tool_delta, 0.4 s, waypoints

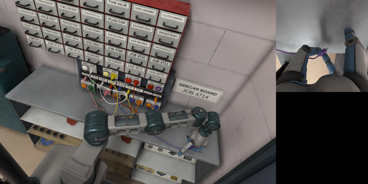R 451 895 496, -1 100 0, 51 1 -86, 7, tips 0 -13 156, 98 0 156, 0 13 156, -98 0 156. Base. Camera 1644, 10 70 71, 99 -14 0

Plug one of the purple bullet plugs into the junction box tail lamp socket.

R499502527499501496493t500511494i500500500m500483490r499500499 B500500500
